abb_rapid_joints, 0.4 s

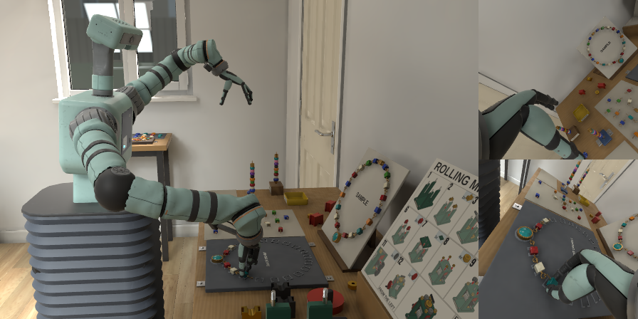R joints 32 74 -39 85 124 -74 -29, 438 -404 25, -22 -8 -97, 53 83 -19, 4, tips 13 28 104, 13 51 105, 6 37 57. L joints 119 70 -78 116 118 -100 105, 457 133 392, 0 0 -100, -100 0 0, 81, tips 13 10 103, 18 -89 104, 3 -90 105. Torso joints 269. Base. Camera 352 -1386 567, 7 97 -24, 100 -8 -1
T_ROB_R: MoveAbsJ [32.3,74.2,-39.4,84.6,124.5,-73.9,-29.3], vmax, fine, tool0;
T_ROB_R: g_MoveTo 3.8;
T_ROB_R: Set_thumb [13.3,27.8,104.0];
T_ROB_R: Set_index [13.0,51.2,104.9];
T_ROB_R: Set_middle [5.6,37.2,57.0];
T_ROB_L: MoveAbsJ [119.0,69.7,-78.1,116.4,118.3,-99.6,105.0], vmax, fine, tool0;
T_ROB_L: g_MoveTo 80.6;
T_ROB_L: Set_thumb [12.7,10.3,103.3];
T_ROB_L: Set_index [17.8,-89.0,104.3];
T_ROB_L: Set_middle [3.4,-89.5,105.2];
Set_torso [269.0];
Set_base [0.0,0.0,0.0];

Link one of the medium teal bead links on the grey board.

T_ROB_R: MoveAbsJ [26.5,76.4,-35.9,91.1,118.1,-63.8,-33.2], vmax, fine, tool0;
T_ROB_R: g_MoveTo 0.0;
T_ROB_R: Set_thumb [13.5,38.5,101.0];
T_ROB_R: Set_index [14.6,41.3,101.8];
T_ROB_R: Set_middle [5.6,37.2,54.0];
T_ROB_L: MoveAbsJ [118.9,69.6,-78.1,116.3,118.3,-99.5,104.9], vmax, fine, tool0;
